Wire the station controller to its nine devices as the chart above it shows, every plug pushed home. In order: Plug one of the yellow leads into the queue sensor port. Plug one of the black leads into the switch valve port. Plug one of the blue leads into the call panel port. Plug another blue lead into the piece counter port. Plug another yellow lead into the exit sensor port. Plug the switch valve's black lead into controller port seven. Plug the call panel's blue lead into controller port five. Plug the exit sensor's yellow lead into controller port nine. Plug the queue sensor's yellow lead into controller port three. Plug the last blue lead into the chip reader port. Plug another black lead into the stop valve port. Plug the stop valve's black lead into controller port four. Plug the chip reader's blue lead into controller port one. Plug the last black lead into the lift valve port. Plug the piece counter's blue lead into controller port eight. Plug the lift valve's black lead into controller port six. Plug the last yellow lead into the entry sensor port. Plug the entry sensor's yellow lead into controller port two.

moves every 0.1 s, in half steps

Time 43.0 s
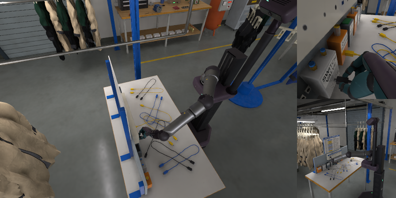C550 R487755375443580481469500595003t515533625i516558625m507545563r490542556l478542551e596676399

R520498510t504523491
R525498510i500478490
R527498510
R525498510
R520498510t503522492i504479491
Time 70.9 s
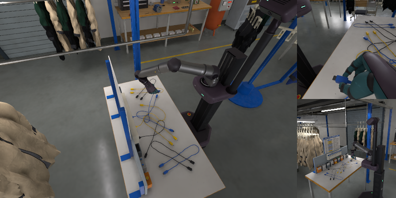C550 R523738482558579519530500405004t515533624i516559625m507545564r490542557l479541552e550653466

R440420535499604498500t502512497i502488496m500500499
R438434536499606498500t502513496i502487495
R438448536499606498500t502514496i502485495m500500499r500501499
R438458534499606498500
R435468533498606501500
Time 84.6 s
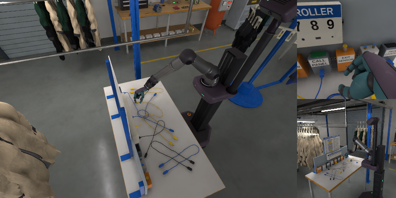C550 R481735446488580442401496514011t515528624i515567626m506543573r490540566l479539559e566628454

R603512363497444497500m500501501e520492472
R604514365497446497500e519496468
R602518365499446496500e517500464
R602520367499448498500e516504461
R604522367499450498500e515508457
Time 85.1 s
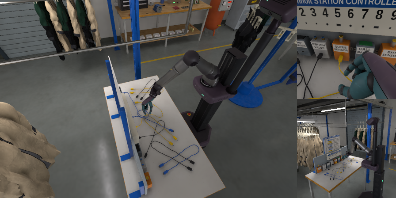C550 R502738419512580441403498477012t515528624i515566626m507544574r490540566l479539559e570627447

R604526367499450498500e516512454
R605528369499450498500e513518453
R605532370499452496500e514524449
R604534373499452496500
R601536381499452498500
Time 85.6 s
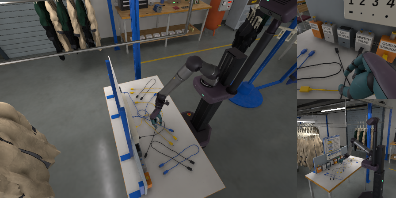C550 R525745391534579449417499444012t515528624i515566626m507544574r490540566l479539559e573630438

R594540393499456498500
R579538416499464498500
R561536439499474498500
R538524464500484500500
hold
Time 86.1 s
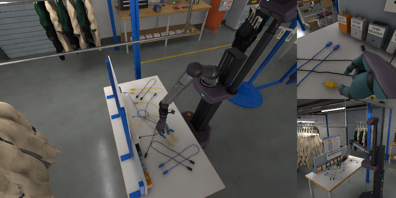C550 R538752376544579457431500428012t515528624i515566626m507544574r490540566l479539559e574636430

hold
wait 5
R499498504
hold
hold
R509508495t500496500i500503500
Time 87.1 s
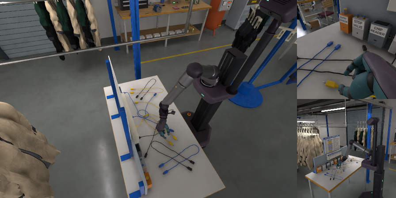C550 R539752376544579458431500427012t515528624i515566626m507544574r490540566l479539559e574636430

R517520488500498500500
R525530481
R528536478500496500500
R529538475
R528542478
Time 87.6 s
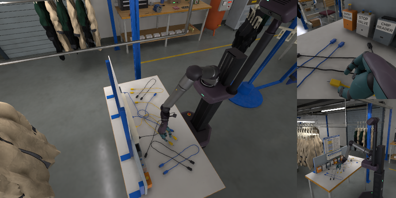C550 R542757373545579458432500427017t515524624i515569626m507544574r490540566l479539559e574640427

R523540481498498501500
R517538488
R512530492
R509522495
hold
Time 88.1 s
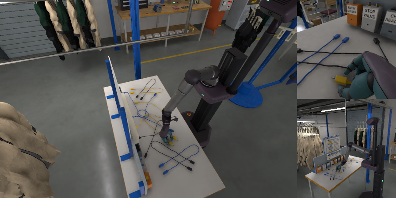C550 R546765369546579458433500426017t515524624i515569626m507544574r490540566l479539559e573646424

hold
hold
hold
Rt500506500i500494500
hold
Ri500494500
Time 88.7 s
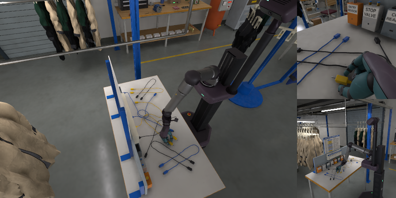C550 R546766369546579458433500426011t515528624i515565626m507544574r490540566l479539559e572647424

Rt500504500i500493500
Rt500504500i500494500
Rt500504500i501493500
Rt501502500i501495499
Rt501508497i502490496m500500499r500500498l500500499
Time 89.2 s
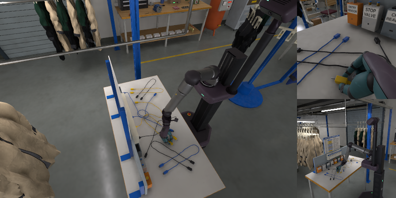C550 R546766369545579458433499426005t515531625i516559627m506544574r490540566l479539559e572647424

Rt501514495i502485494m500500497r500500497l500500497
Rt501517494i502485494l501500497
Rm500500497r500500497
Rt502516495i503485494m500500497r500500497l501501498
Rm500500497l500500498
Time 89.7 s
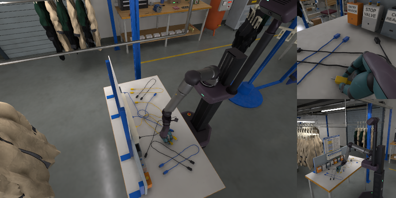C550 R546766369546579458433500426003t515532624i516558625m507544570r490540562l479540556e572647424

Rm500500497r500500497l500500498
Rm500500497l500500498
Rm500500497r500501497l500501498
R501492504
R496468514500510500500t503516495m500500497r500501498l500501498
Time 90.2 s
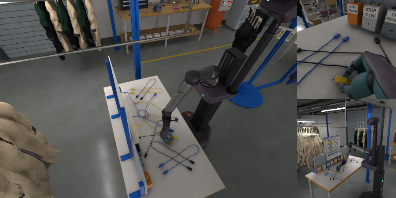C550 R546766369546579458433500426004t515532624i517557625m507544565r490541558l479541553e573646424

R487442530500522500500e522442516
R467422564500546500500e529420528
R449420596500568500500m500501499r500501499l500501499e533412535
R433432625500584500500e531422536
R421448639499592498500e528440526
